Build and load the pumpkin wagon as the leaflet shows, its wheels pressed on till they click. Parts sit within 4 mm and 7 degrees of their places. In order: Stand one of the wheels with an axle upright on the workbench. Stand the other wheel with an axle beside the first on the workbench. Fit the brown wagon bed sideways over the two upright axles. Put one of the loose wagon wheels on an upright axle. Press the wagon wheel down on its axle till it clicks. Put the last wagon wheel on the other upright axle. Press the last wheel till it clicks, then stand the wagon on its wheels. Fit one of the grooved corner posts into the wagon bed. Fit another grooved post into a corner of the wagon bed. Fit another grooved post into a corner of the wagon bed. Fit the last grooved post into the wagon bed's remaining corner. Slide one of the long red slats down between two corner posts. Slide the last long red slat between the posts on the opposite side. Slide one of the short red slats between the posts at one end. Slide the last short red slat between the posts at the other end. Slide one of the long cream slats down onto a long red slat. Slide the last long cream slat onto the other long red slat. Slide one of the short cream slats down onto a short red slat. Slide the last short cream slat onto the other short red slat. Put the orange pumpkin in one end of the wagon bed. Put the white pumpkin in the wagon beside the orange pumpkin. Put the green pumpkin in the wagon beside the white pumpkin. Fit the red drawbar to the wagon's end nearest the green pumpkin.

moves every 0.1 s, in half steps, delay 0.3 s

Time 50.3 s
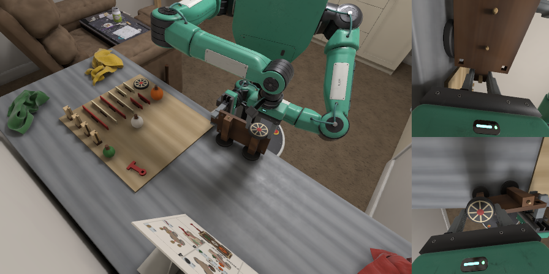C551 R550649378501600500416501554067e475593433 L516664402442500419498400502028e626659398

R499504503500500500513
hold
hold
hold
R501500502
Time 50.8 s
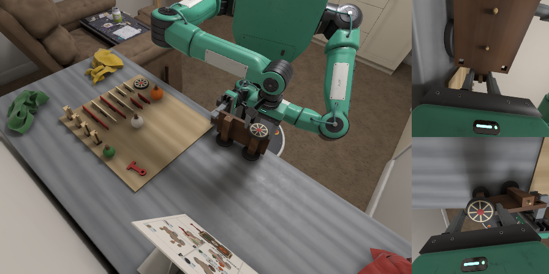C551 R550650378501600500416501554080e475593433 L517664402442500419498400501028e626660398

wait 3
R499470506
R492448510500500500503
R463454531
R432480556
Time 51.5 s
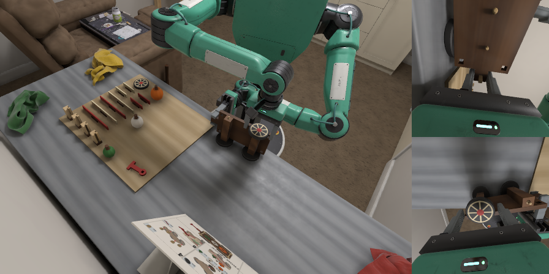C551 R550648378501600500416501554080e475592433 L516664402442500419498400501028e626660398

R411494569
R410498570e413500561
R413500571501500502500e416500566
R414500570e421502570
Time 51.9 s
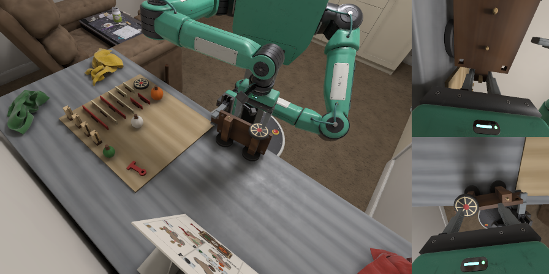C551 R541642385501600500416501554083e467589438 L517664402442500419499400501028e626660398

R414498570e425506575
R413498568e426504584
R411498569
R414498570
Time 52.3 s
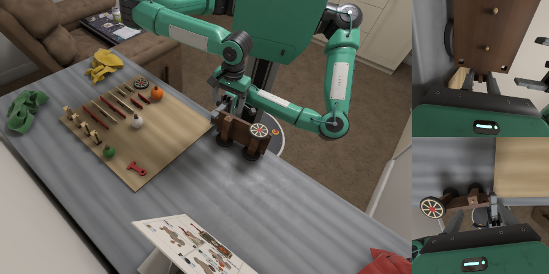C551 R520642402500600500416501554083e445589456 L516664402442500419498400501028e626660398

R414498570
R414500570
R414500570e453508604
R416498569
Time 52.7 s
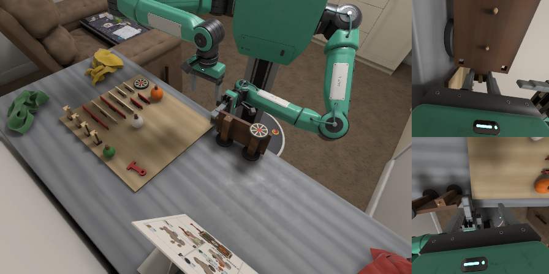C551 R501642416501600500416501554083e431591476 L516664402442500419498400501028e626660398

R416498569
R416500569
R415498567
R415496567
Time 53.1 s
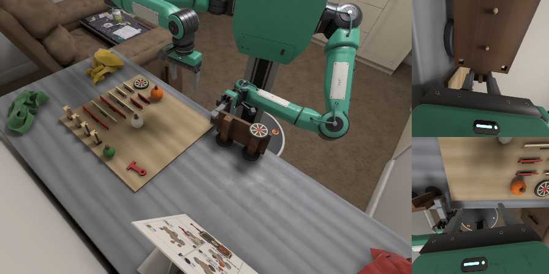C551 R483642431501600500416501554083e422594500 L516664402442500419498400501028e626659398

R416498569
R416498569
R416498566499500503500
R416500566
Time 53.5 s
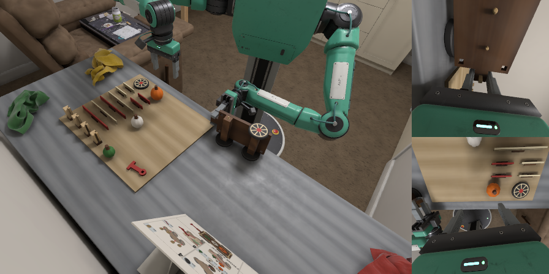C551 R464642445501600500415501553083e419598525 L516664402442500419498400501028e626659398

R419510567
R423526564
R439554549
R460580533
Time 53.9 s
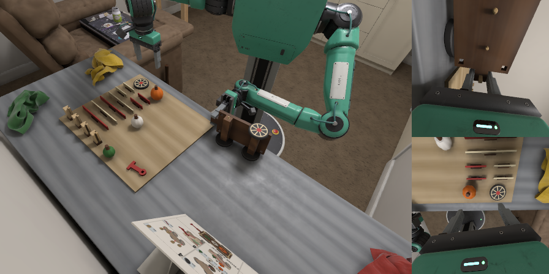C551 R446643459500600500415501553083e422601548 L516664402442500419498400501028e626659398

R479596516
R494596506
R503578501
R504554500
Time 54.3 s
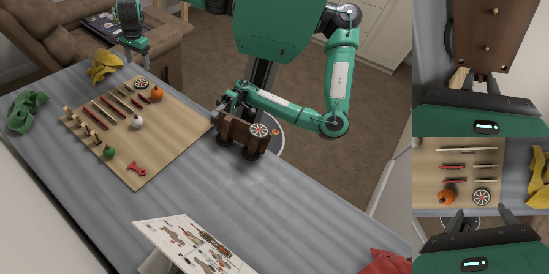C551 R436659467500600500415500553083e425603559 L516664402442500419498400501028e626659398

R504526502
hold
hold
hold
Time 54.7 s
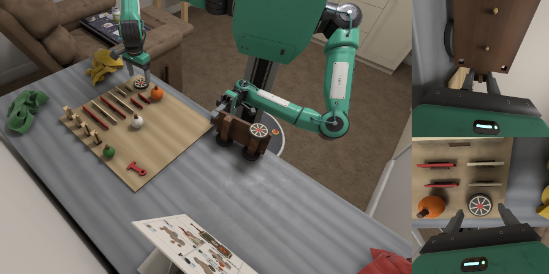C551 R436672467500600500415500553083e425603558 L516664402442500419498400502028e626659398

hold
hold
R503498498
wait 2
R503496501
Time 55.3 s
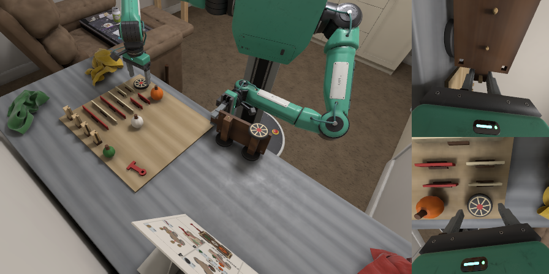C551 R436672467500600500415500553083e425603558 L516664402442500419498400501028e626659398

hold
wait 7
R502512503
R504526502
R504532502
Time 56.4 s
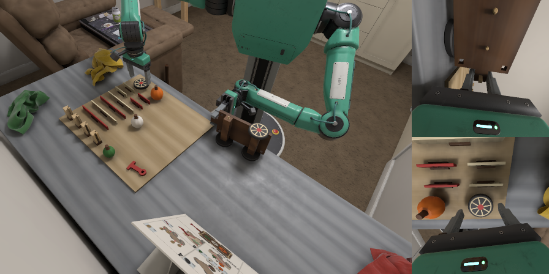C551 R437672467500600500415500553083e425603558 L516664402442500419498400501028e626659398

R503526501
R502514503
R502504503
hold
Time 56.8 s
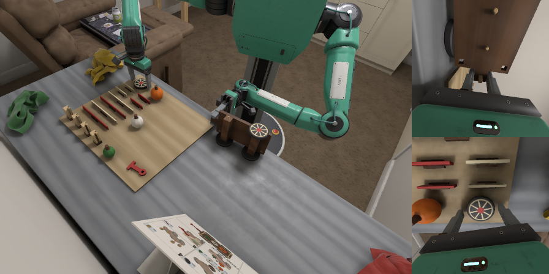C551 R437678467500600500415500553083e425603557 L516664402442500419498400501028e626659398

R503498501500500500460
R503498501500500500460
R501496502500500500460
R501496502500500500490
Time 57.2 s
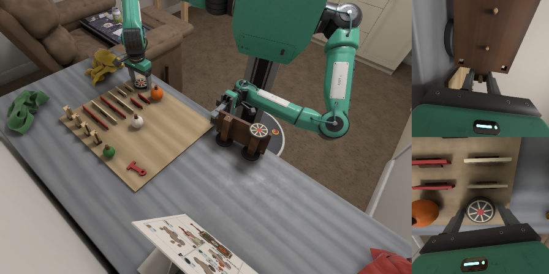C551 R437679467500600500415500553081e425603557 L516664402442500419498400501028e626659398

R503498501500500500490
R503498501500500500490
hold
hold
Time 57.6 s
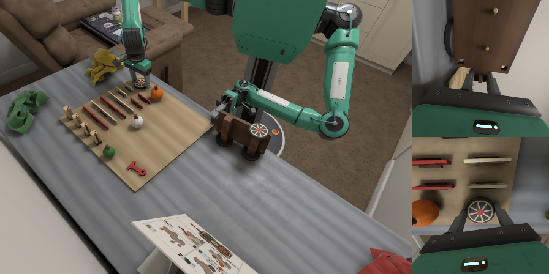C551 R437679467500600500415500553067e425603557 L516664402442500419498400501028e626659398

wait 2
R503470501
R503438501
R501410502
R504396502
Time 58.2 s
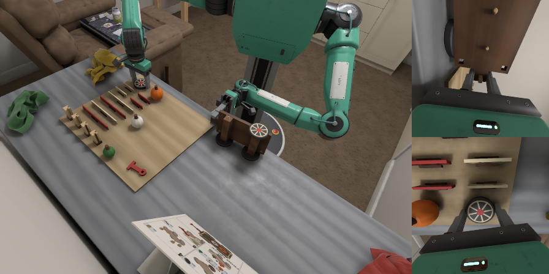C551 R437677467500600500415500553067e425603557 L516664402442500418498400502028e626659398

R504390500
R511392495
R531408478
R555428457
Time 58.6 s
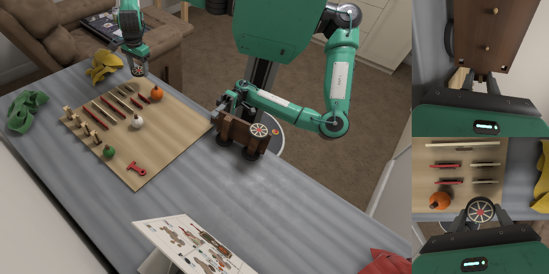C551 R437659467500600500415500553067e425602559 L516664402442500419498400501028e626659398

R575458442
R585484436e477492398
R588496433e481490393 Le497494499
R590498432e488490389
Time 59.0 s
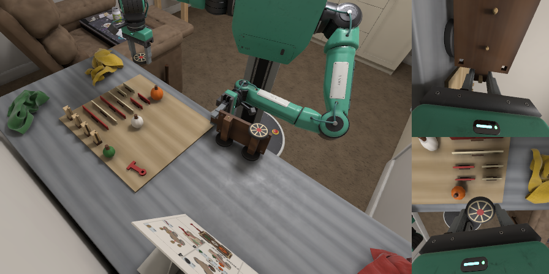C551 R447642459500600500416500554067e422601546 L516664402442500418498400501028e626659398

R587498432e494492385
R587498432e502490382
R588498433
R588498433
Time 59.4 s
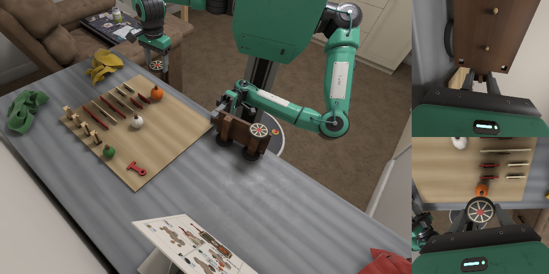C551 R465641444500600500416500554067e419599523 L516664402442500419498400502028e626659398

R587496432
R587498432
R587498432
R588498433
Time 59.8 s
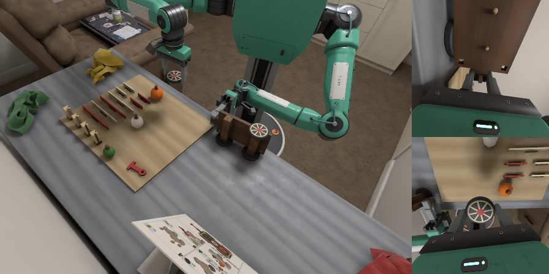C551 R483641429500600500416500554067e422598498 L516664402442500419498400501028e626660398

R588496433e551492395
R588498433e556488402
R588498433
R587498432
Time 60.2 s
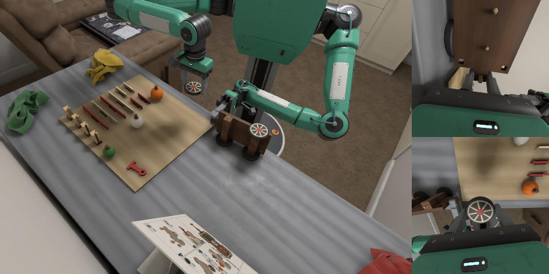C551 R501641414500600500416500554067e431597474 L516664402442500419498400501028e626659398

R585500433500500500500
R580504439
R557514459
R531520478
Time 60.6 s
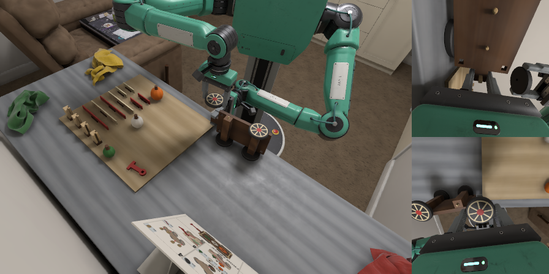C551 R519642400500600501416499554067e445595455 L516664402442500419498400502028e626659398

R512514492
hold
hold
hold
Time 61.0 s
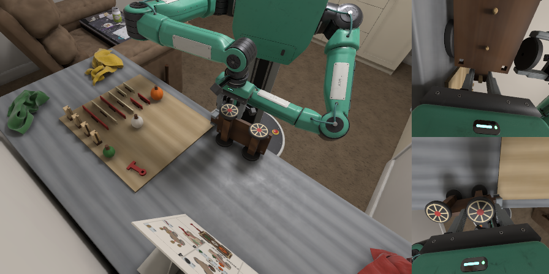C551 R527645393500600501416499553067e453597448 L516664402442500419498400501028e626659398

hold
R499500503
hold
hold
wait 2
